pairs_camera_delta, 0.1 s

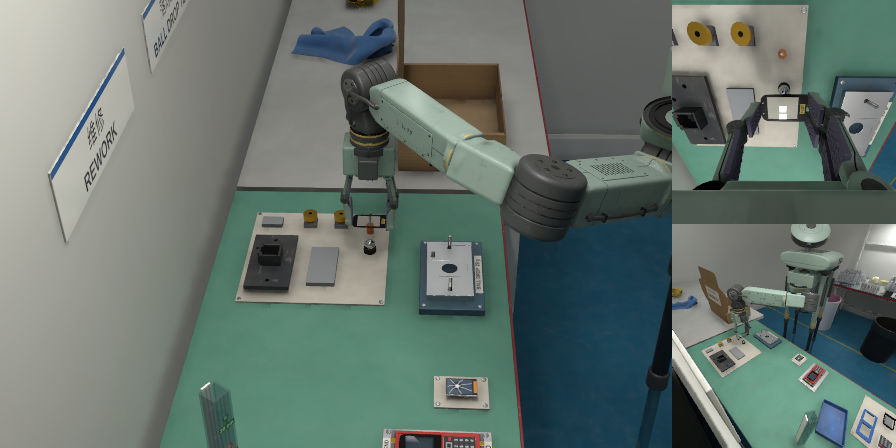R 57 -16 1684, 2 81 58, 100 3 -8, 56. Base. Camera 1059, -4 -81 -58

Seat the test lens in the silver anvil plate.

position x=+58 y=+18 z=-28 rotation rx=+0.1 ry=+0.5 rz=-0.7 grip=-2 | base forward=+0 left=+0 turn_left=+0.0
